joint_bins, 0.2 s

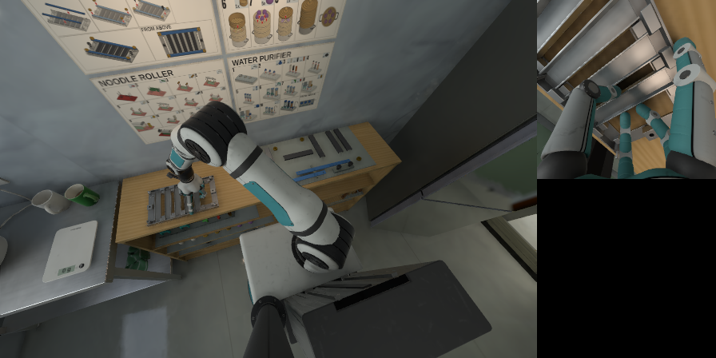R joints -41 48 94 7 35 125, 486 395 824, -1 8 -100, 1 -100 -8, 35, tips 0 -27 146, 95 -30 142, 13 20 146, -17 19 147, -93 -31 143. Torso joints 701. Base. Camera 7 169 1631, 49 -15 -86, -30 -96 0

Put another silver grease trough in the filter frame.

127 119 129 119 138 140 56 128 129 129 128 128 128 128 128 128 128 128 128 129 128 128 128 128 128 128
